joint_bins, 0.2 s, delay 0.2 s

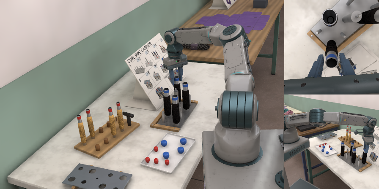R joints -80 -73 -111 66 -66 79 17, 276 -613 144, 0 1 -100, 84 55 0, 36. Torso joints 572. Base. Camera 194 993 906, 14 -88 -46, -99 -11 -10

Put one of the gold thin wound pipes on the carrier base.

127 139 134 126 135 139 128 83 128 128 128 128
